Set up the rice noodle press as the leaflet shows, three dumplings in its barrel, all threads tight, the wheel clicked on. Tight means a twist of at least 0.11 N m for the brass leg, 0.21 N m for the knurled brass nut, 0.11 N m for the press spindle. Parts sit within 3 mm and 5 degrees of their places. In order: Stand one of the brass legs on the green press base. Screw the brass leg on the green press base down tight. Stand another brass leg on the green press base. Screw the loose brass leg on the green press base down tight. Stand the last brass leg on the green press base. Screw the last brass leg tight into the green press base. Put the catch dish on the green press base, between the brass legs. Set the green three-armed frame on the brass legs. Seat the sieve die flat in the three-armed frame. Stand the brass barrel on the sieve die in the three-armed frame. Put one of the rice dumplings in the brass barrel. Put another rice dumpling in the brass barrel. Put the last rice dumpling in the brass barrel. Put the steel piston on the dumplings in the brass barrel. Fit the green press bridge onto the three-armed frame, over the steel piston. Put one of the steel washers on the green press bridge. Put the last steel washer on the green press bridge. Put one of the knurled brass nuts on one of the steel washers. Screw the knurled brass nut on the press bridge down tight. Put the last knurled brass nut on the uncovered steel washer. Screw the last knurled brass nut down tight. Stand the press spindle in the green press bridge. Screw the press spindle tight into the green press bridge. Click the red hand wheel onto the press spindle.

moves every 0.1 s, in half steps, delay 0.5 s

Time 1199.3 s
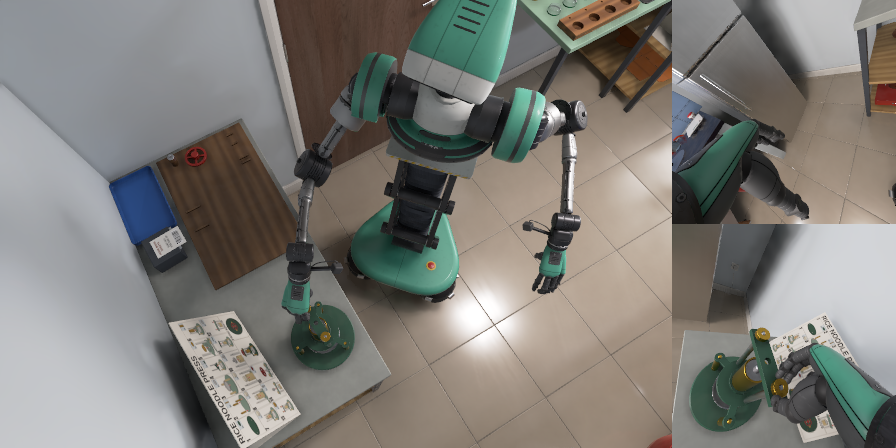C566 R458830328500600500482500402022t515527624i524564625m507565626r490540566l479539560e463809432 L642871362500600500518500598096t515512623i521399626m504394626r487393622l472396602e660805468

R500498500500518500500m500488496r500500497l501501497
R500498500500520500500
R500498500500522500500r500500497l500500498
R500500500500522500500t505525491i498488496m499487495r499500497l500500498
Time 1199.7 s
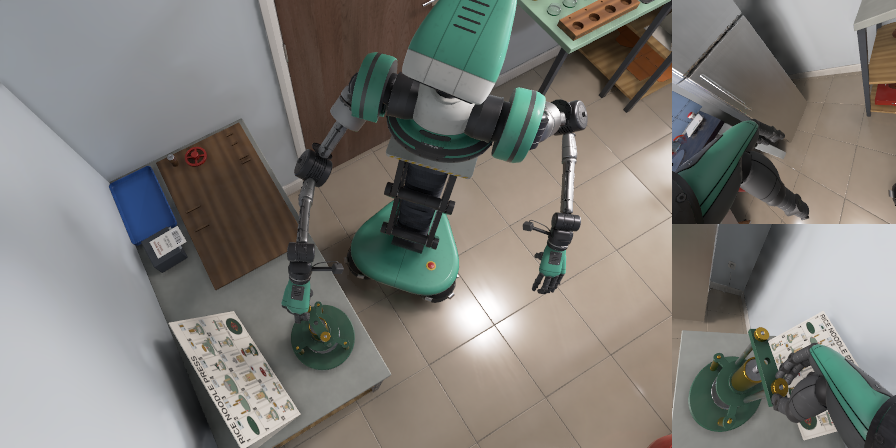C566 R458831328500600500479500402019t515530624i524564625m506564625r491540564l479539558e463810432 L642871362500600500519500598096t515512623i521399626m504394626r487393622l472396602e660805468

R500500500499520502500t507529489i498486495m499485493l500500498
R499498502499520502500t508532487i498485495m499484493r500501498l500500498
R500498500500520500500l500501498
Rt509531487
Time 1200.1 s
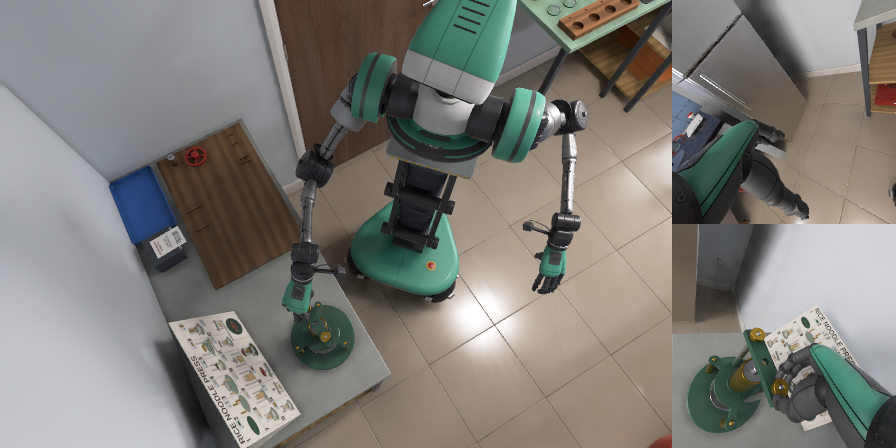C566 R458831328500600500467500405019t513530624i524563625m507564625r491540560l479540555e465810432 L642871362500600500518500598096t515512623i521399626m504394626r487393622l472396602e660805468

R500498500500504500500t510531487r499501499
hold
hold
Rt512531486i496485494m498483492r500502499l500501499
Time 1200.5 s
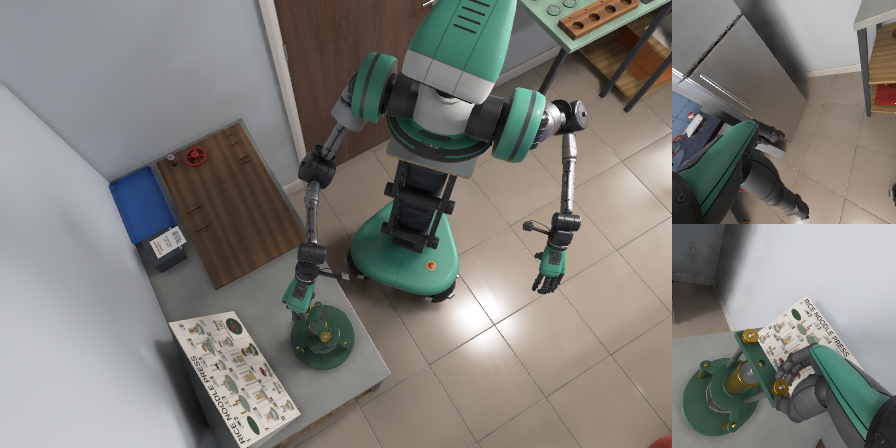C566 R458831328500600500453500412018t511531624i525563625m507564625r490540558l479540553e466811431 L642871362500600500518500598096t515512623i521399626m504394626r487393622l472396602e660805468

R500500500502504501500
R498498499500512500500
R500498500500518500500
R500498500500520500500t512531487i497484494m500486493
R501498498500518500500
